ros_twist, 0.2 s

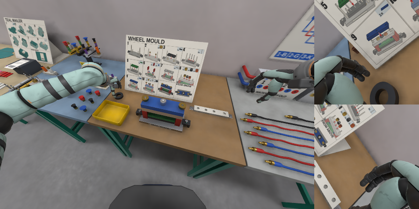R 437 -331 1052, 0 0 -100, 100 0 0, 35, tips 12 15 105, 20 63 106, 5 63 105. L 621 235 892, 0 0 -100, -100 8 0, 65, tips 13 -1 104, 20 -78 106, 6 -78 105. Base. Head 1 39. Camera 179 0 1303, 64 1 -77, 1 -100 0

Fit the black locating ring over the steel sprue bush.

right_twist: {linear: {x: 0.000, y: 0.000, z: 0.000}, angular: {x: 0.00, y: 0.00, z: 0.00}}
right_gripper: {position: 0.035}
right_thumb: {thumb_x: 0.000, thumb_y: 0.000, thumb_z: 0.000}
right_index: {index_x: 0.000, index_y: 0.000, index_z: 0.000}
right_middle: {middle_x: 0.000, middle_y: 0.000, middle_z: 0.000}
left_twist: {linear: {x: 0.001, y: 0.002, z: -0.085}, angular: {x: 0.00, y: 0.00, z: 0.00}}
left_gripper: {position: 0.065}
left_thumb: {thumb_x: 0.000, thumb_y: 0.000, thumb_z: 0.000}
left_index: {index_x: 0.000, index_y: 0.000, index_z: 0.000}
left_middle: {middle_x: 0.000, middle_y: 0.000, middle_z: 0.000}
cmd_vel: {linear: {x: 0.000, y: 0.000}, angular: {z: 0.00}}
head: {pan: 0.00, tilt: 0.00}
